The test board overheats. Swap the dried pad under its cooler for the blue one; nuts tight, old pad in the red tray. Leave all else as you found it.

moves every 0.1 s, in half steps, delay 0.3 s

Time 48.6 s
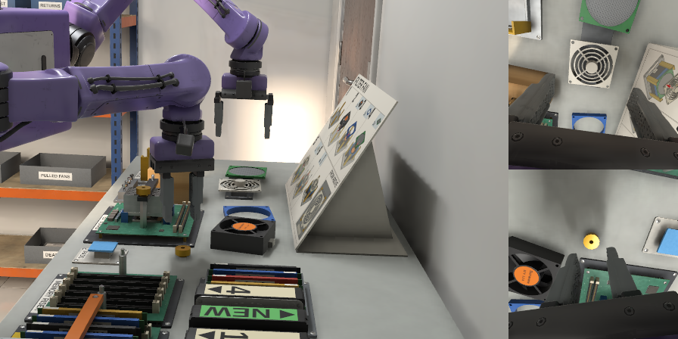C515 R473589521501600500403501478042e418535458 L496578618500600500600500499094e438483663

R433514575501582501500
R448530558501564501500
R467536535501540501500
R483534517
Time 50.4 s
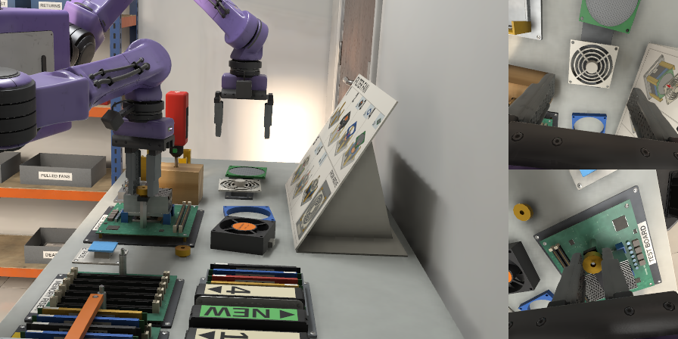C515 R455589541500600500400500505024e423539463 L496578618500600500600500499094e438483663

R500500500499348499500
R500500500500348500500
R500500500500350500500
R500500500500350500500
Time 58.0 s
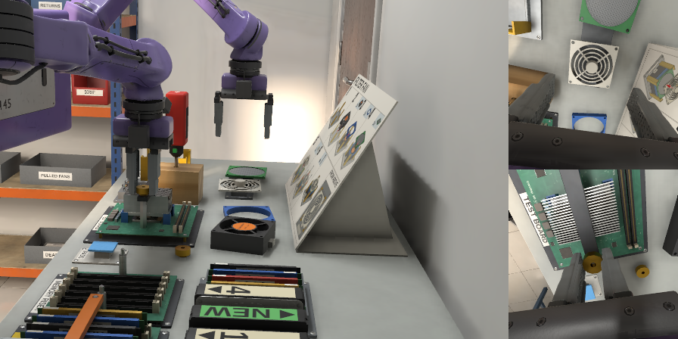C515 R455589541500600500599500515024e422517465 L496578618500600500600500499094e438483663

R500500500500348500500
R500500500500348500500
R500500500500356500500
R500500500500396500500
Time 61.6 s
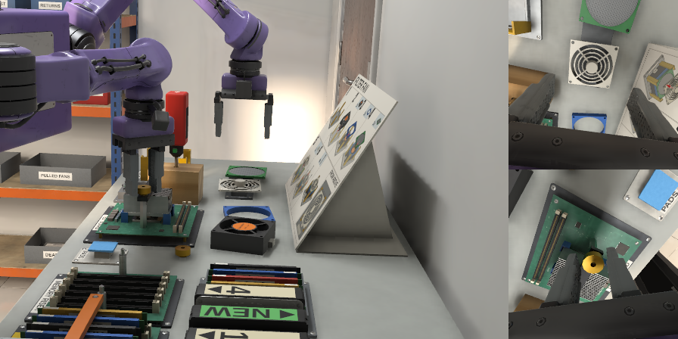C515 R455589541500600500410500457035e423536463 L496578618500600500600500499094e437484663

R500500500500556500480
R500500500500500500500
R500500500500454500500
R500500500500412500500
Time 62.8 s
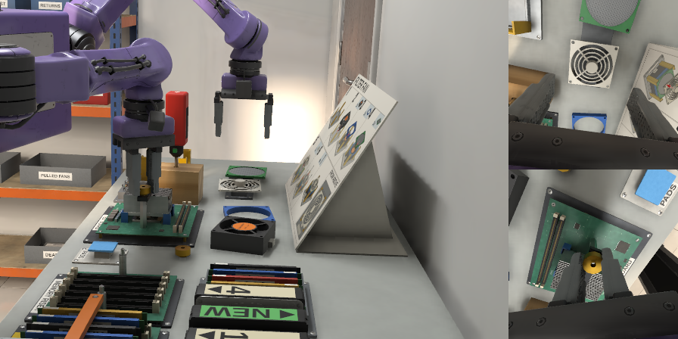C515 R455589541500600500429500429024e423531463 L496578618500600500600500499094e437484663

R500500500501348499500
R500500500501350499500
R500500500501350499500
R500500500500348500500
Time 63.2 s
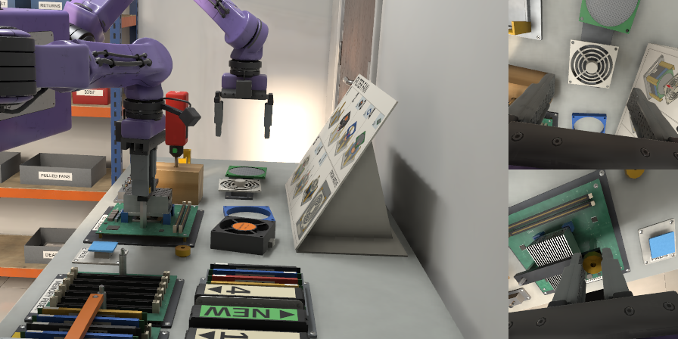C515 R455589541500600500505500400024e423526464 L496578618500600500600500499094e437483663

R500500500500348500500
R500500500500348500500
R500500500500350500500e498480504
R500500500500350500500
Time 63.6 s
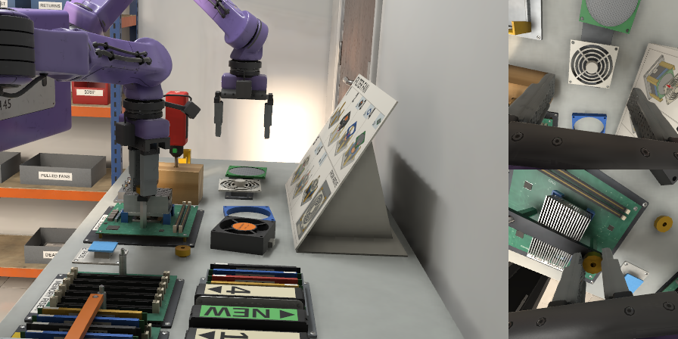C515 R455589541500600500577500437024e422521464 L496578618500600500600500499094e437483663

R500500500500350500500
R500500500500348500500
R500500500500348500500
R500500500500348500500
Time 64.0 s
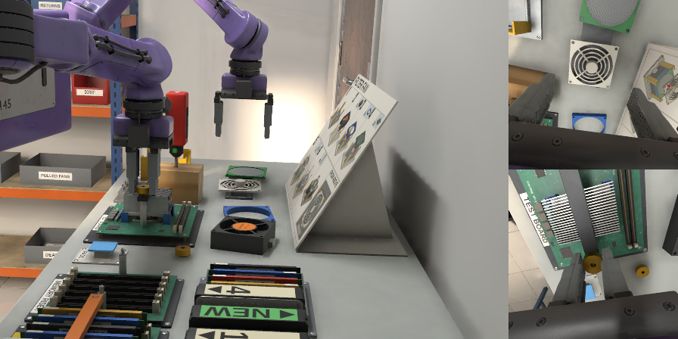C515 R455589541500600500599500515024e422517465 L496578618500600500600500499094e437483663

R500500500500348500500
R500500500500348500500
R500500500500356500500
R500500500500396500500
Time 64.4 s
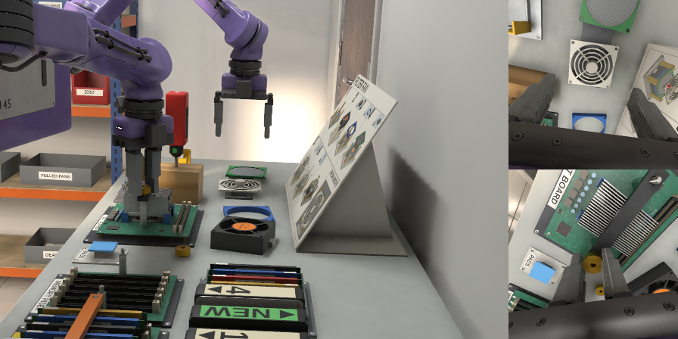C515 R455589541500600500555500583024e422514466 L496578618500600500600500499094e437483663

R500500500500440500500
hold
hold
hold
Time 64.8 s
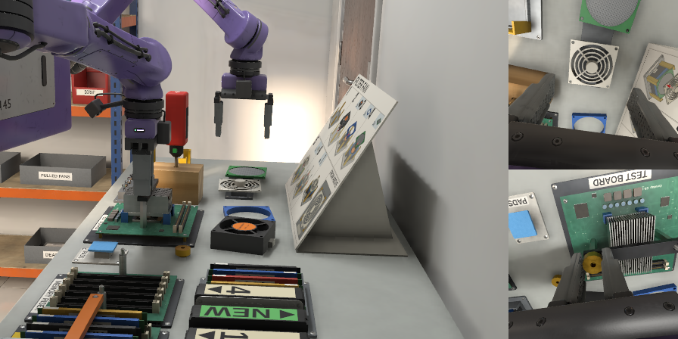C515 R455589541500600500487500599024e421511467 L496578618500600500600500499094e437483663

hold
R500500500500526500511e502512496
R500500500500554500500
R500500500500592500500
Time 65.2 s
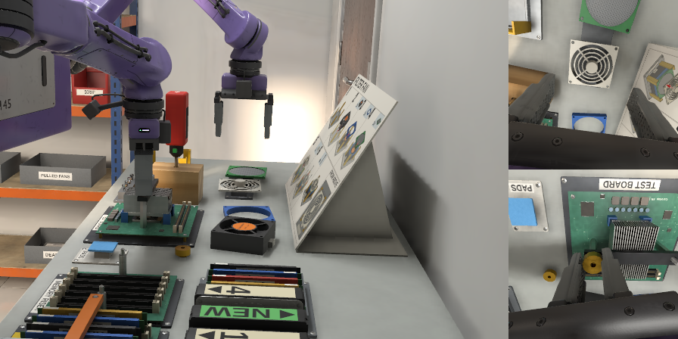C515 R455589541500600500481500598024e421511467 L496578618500600500600500499094e437483663

R500500500500620500500
R500500500500638500500
R500500500500646500500
R500500500500650500500
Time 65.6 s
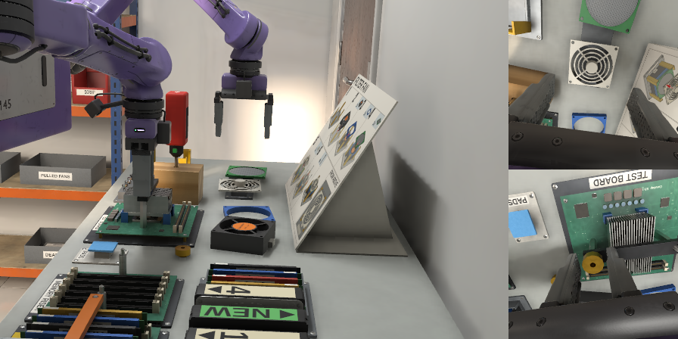C515 R455589541500600500512500599035e422513467 L496578618500600500600500499094e437483663

R500500500500652500500
R500500500501652499500
R500500500500652500500e502524493
R499500499500650500500
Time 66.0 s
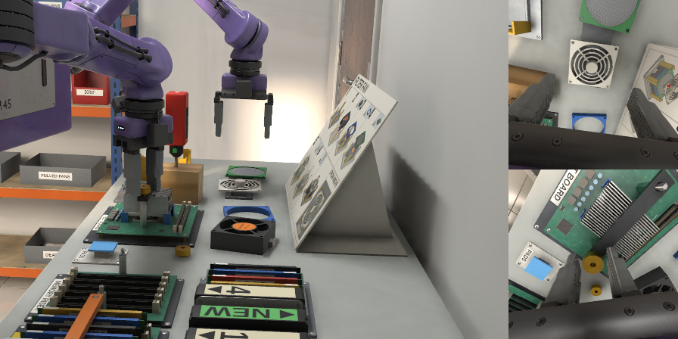C515 R455589541500600500579500561035e422516466 L496578618500600500600500499094e437483663

R499500499500650500500
R500500500500650500500
R500500500500652500500e502532493
R500500500500652500500
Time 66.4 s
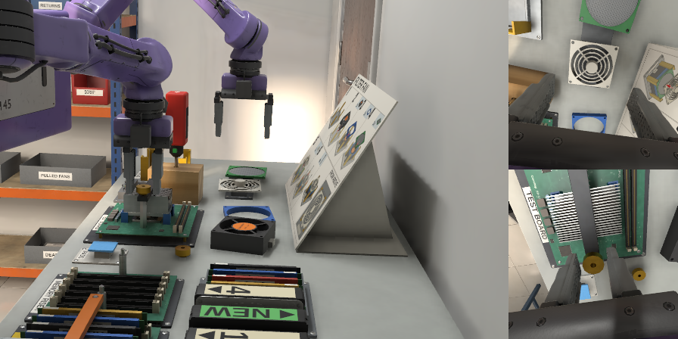C515 R455589541500600500598500482035e422520465 L496578618500600500600500499094e437483663

R500500500500652500500
R500500500500650500500
R499500501500650500500
R500500500499652501500
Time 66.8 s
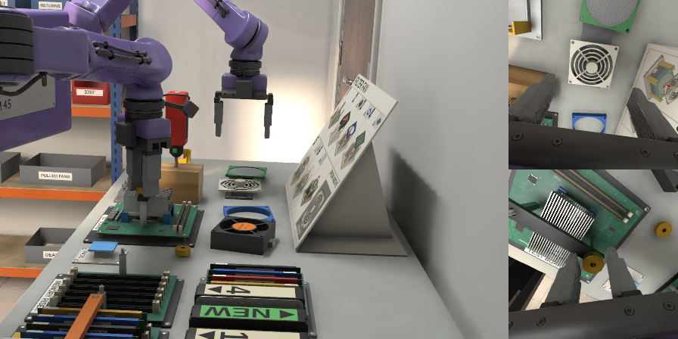C515 R455589541500600500552501415035e422524464 L496578618500600500600500499094e437483663

R499500501499652501500
R500500500499652501500e503536500
R500500500500650500500
R500500500500650500500
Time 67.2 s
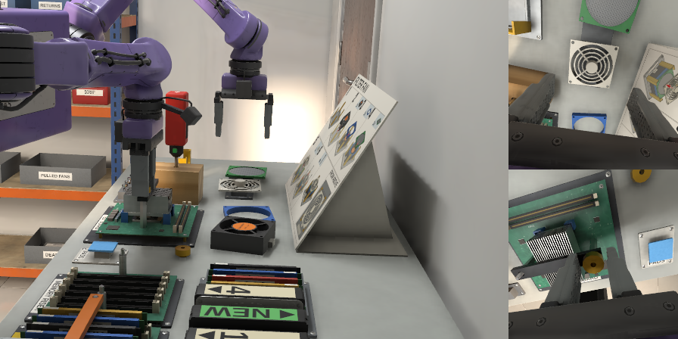C515 R455589541500600500472500404035e423529463 L496578618500600500600500499094e437483663

R499500499500650500500
R499500499500652500500
R500500500500644500500
R500502500500606500500
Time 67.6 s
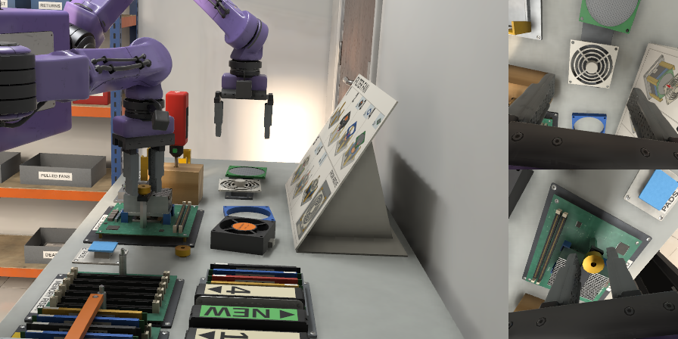C515 R455589541500600500410500457035e423535463 L496578618500600500600500499094e437483663

R500502500499556501480
R500500500500498500500
R500500500500454500500
R500500500500412500500
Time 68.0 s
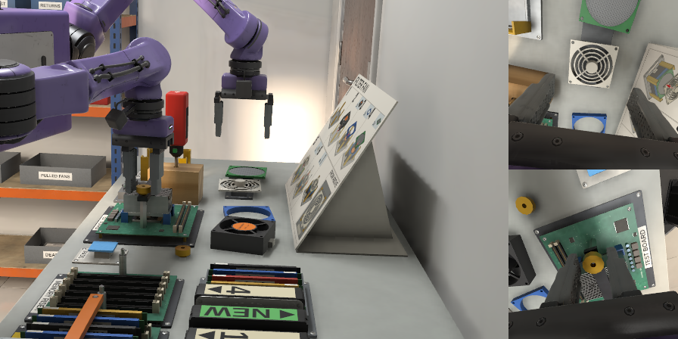C515 R455589541500600500404500527035e423539463 L496578618500600500600500499094e437483663

R500500500500380500500
R500500500500360500500
R500500500500352500500e501470501
R500500500500350500500
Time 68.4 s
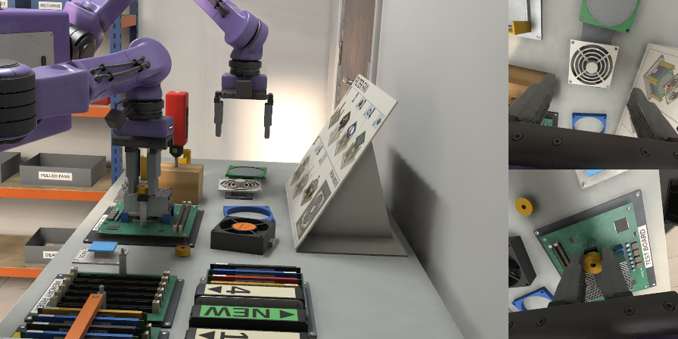C515 R455589541500600500400500502024e423536463 L496578618500600500600500499094e437483663

R500500500500350500500
R500500500500350500500
R500500500500348500500
R500500500501348499500
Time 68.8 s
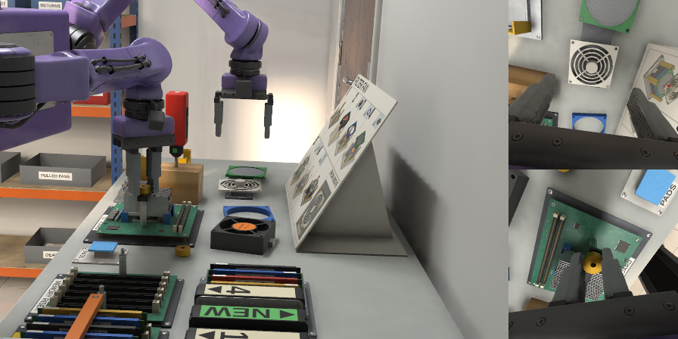C515 R455589541500600500429500429024e423531463 L496578618500600500600500499094e438483663

R500500500501348499500
R500500500501350499500
R500500500500350500500
R500500500500348500500
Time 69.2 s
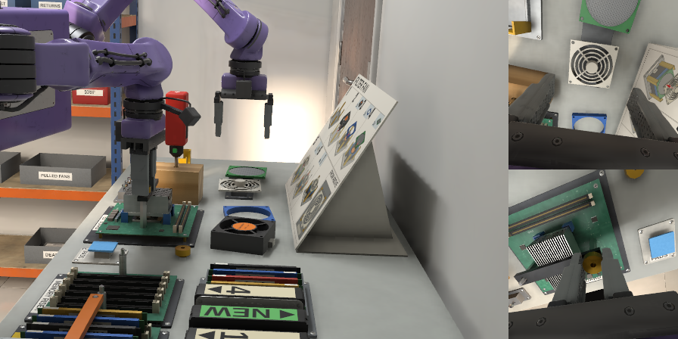C515 R455589541500600500505500400024e423525464 L496578618500600500600500499094e438483663

R500500500500348500500e497478503
R500500500500348500500
R500500500500350500500
R500500500500348500500
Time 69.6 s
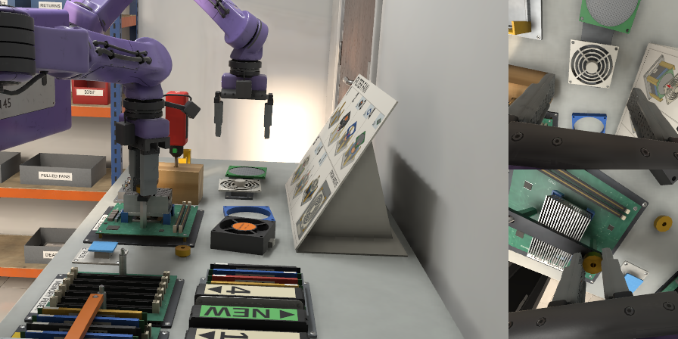C515 R455589541500600500577500437024e422520465 L496578618500600500600500499094e438483663

R500500500500348500500
R500500500500348500500
R500500500500350500500
R500500500500350500500
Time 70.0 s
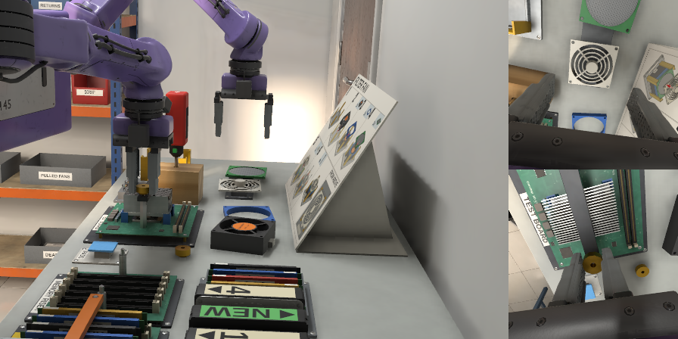C515 R455589541500600500599500515024e422517465 L496578618500600500600500499094e437483663

R500500500500348500500
R500500500500348500500e498486504
R500500500500356500500
R500500500500396500500
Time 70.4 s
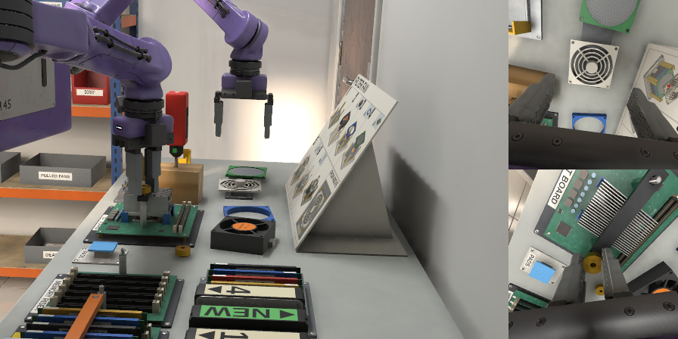C515 R455589541500600500555500583024e422513467 L496578618500600500600500499094e437483663

R500500500500440500500
hold
hold
hold
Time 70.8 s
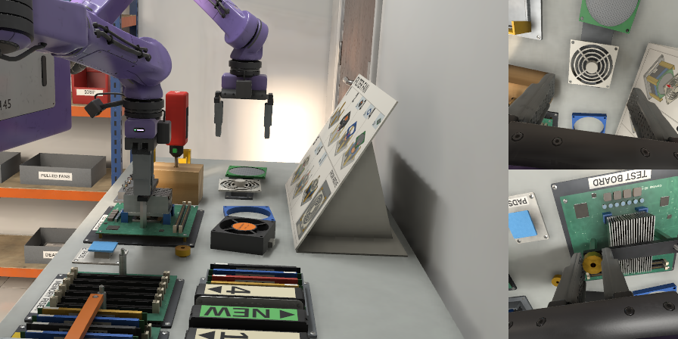C515 R455589541500600500487500599024e421511467 L496578618500600500600500499094e437483663

hold
R500500500500524500511
R500500500500552500500
R500500500500592500500
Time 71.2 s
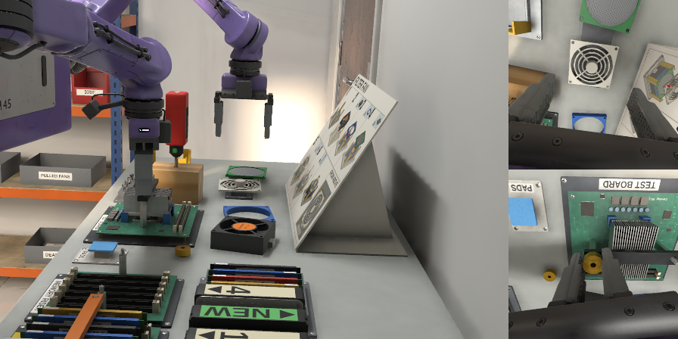C515 R455589541500600500481500598024e421511467 L496578618500600500600500499094e437483663

R500500500500620500500
R500500500500640500500
R500500500500648500500e502524490
R500500500500650500500
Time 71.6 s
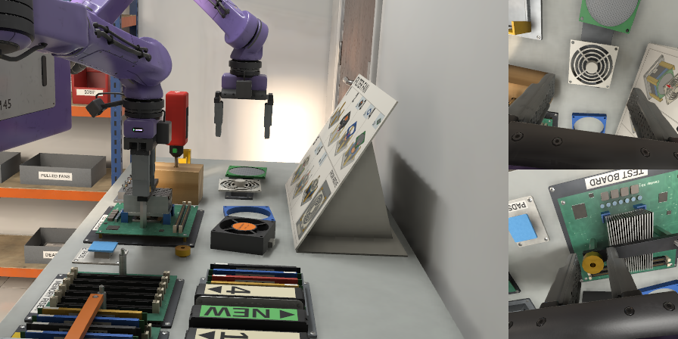C515 R455589541500600500520500598035e422512467 L496578618500600500600500499094e437483663

R500500500500652500500
R500500500500652500500
R500500500500652500500
R499500499500650500500
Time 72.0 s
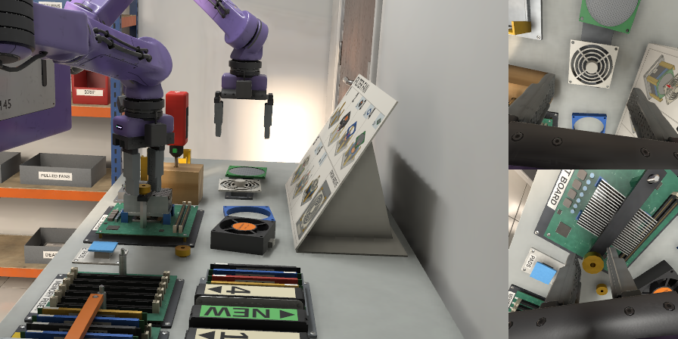C515 R455589541500600500585500552035e422516466 L496578618500600500600500499094e437483663

R499500499500650500500
R500500500500650500500
R500500500500652500500e502530493
R500500500499652499500
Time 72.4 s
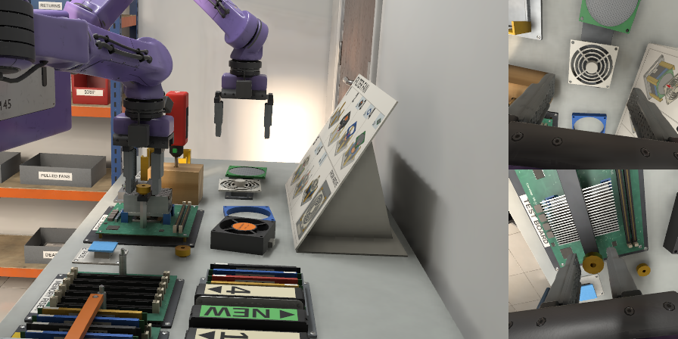C515 R455589541500600500596500471035e422519465 L496578618500600500600500499094e437483663

R500500500500652500500
R499500501500650500500
R500500500500650500500
R500500500500650500500
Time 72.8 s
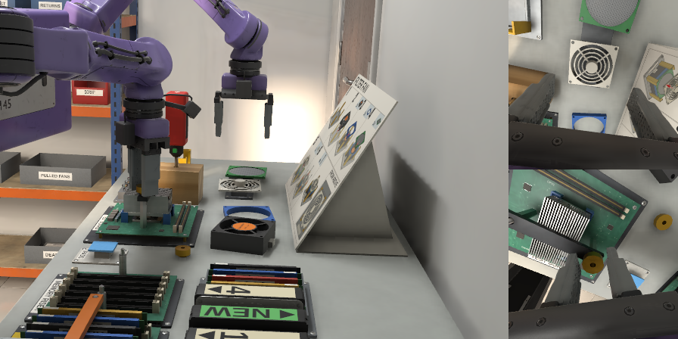C515 R455589541500600500543500410035e422524464 L496578618500600500600500499094e437483663

R500500500500652500500e503538500
R500500500500652500500
R499500501500652500500
R500500500499650501500
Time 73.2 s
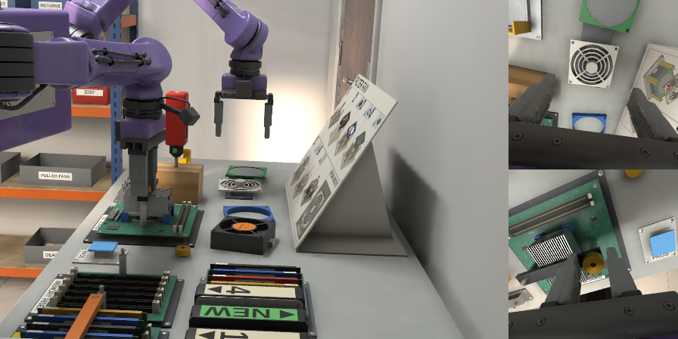C515 R455589541500600500462500408035e423528463 L496578618500600500600500499094e437483663

R499500499499650501500
R500500500500650500500
R500500500500644500500
R500500500500606500500
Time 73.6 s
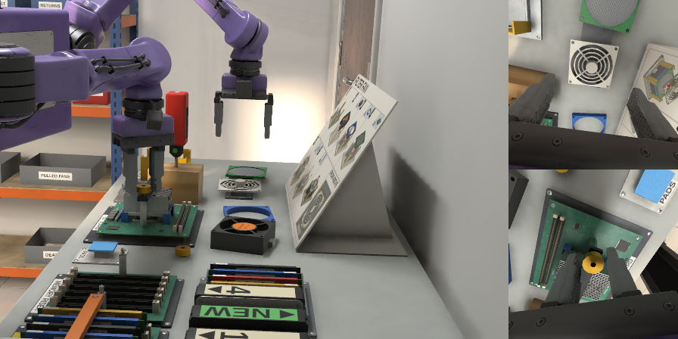C515 R455589541500600500406500466035e423534463 L496578618500600500600500499094e438483663

R500500500500556500480
R500500500500496500500
R500500500500450500500
R500500500500406500500
